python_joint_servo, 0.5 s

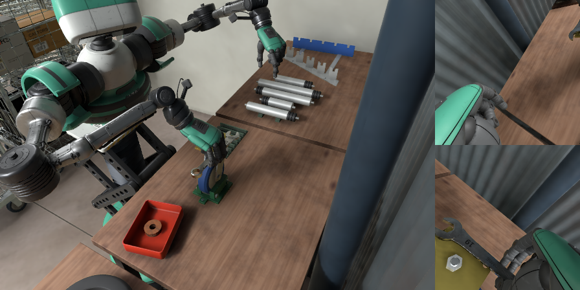R joints 96 51 -80 123 -117 76 -114, 480 -77 189, 0 11 -99, 99 17 1, 14, tips 16 32 124, 21 62 126, 4 59 125, -13 55 121, -28 57 109. L joints 94 84 -64 112 99 -74 -1, 468 321 267, -1 0 -100, -86 50 1, 48, tips 15 -4 123, 15 -90 124, 6 -44 74, -10 -40 66, -22 -39 59. Torso joints 235. Base. Camera 852 -610 772, -42 64 -64, 86 51 -6
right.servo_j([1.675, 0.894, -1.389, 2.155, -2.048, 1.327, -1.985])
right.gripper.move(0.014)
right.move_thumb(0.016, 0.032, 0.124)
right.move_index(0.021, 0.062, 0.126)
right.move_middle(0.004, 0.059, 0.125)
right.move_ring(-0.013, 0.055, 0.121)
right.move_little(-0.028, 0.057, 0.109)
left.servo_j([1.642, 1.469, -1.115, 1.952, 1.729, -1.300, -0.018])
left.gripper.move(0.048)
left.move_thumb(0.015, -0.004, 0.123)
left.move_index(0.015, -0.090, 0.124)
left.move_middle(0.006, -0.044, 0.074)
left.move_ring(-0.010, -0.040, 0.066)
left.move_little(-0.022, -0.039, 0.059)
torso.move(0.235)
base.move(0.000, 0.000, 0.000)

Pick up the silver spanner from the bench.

right.servo_j([1.694, 1.060, -1.333, 2.252, -1.969, 1.351, -2.022])
right.gripper.move(0.000)
right.move_thumb(0.016, 0.053, 0.117)
right.move_index(0.021, 0.049, 0.122)
right.move_middle(0.004, 0.055, 0.123)
right.move_ring(-0.012, 0.053, 0.120)
left.gripper.move(0.047)
left.move_index(0.015, -0.089, 0.124)
left.move_little(-0.022, -0.040, 0.059)
